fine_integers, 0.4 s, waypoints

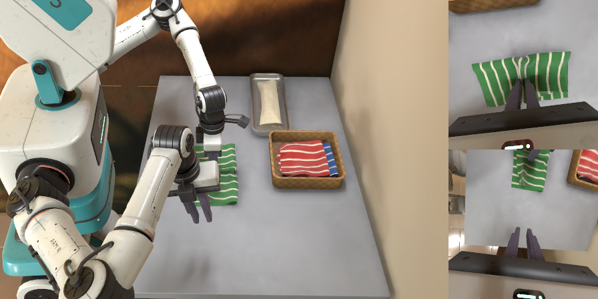R 373 -202 141, 18 8 -98, 98 -10 17, 19. L 418 62 14, 0 0 -100, -7 -100 0, 11. Base. Camera 357 -829 938, 8 72 -68, 99 -10 0
37251,-20220,14139,22678,20626,2925,1853,41831,6158,1423,-31383,1142,54,1126,0,0,0

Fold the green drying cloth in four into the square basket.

37253,-20199,14140,22680,20627,2923,1853,41832,6155,1424,-31383,1145,48,4413,-8,4,1
